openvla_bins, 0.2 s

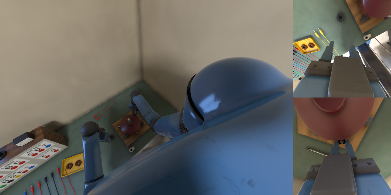R -101 141 981, -8 72 69, -94 -28 19, 24. L -278 280 723, 0 57 82, 99 11 -7, 52. Base. Camera 951, 0 -56 -83

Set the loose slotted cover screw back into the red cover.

128 127 127 128 128 128 65 128 128 128 128 128 128 142 128 128 128
